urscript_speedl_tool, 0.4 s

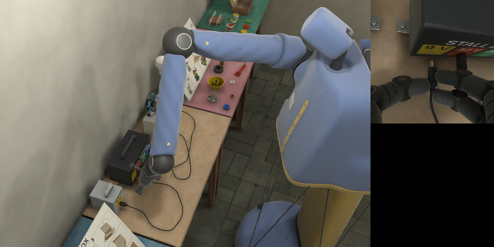R -176 1459 1035, -24 88 41, 41 -29 87, 5, tips 0 -15 159, 15 14 162, -15 11 160. Base. Camera 1501, 0 73 69, 100 0 0

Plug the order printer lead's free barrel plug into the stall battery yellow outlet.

speedl(in_tool([0.018, 0.000, 0.007, 0.01, -0.10, -0.05]), a=5)
rq_move(255)
set_thumb([0.000, 0.000, 0.000])
set_index([0.000, 0.000, 0.000])
set_middle([0.000, 0.000, 0.000])
set_base([0.000, 0.000, 0.000])
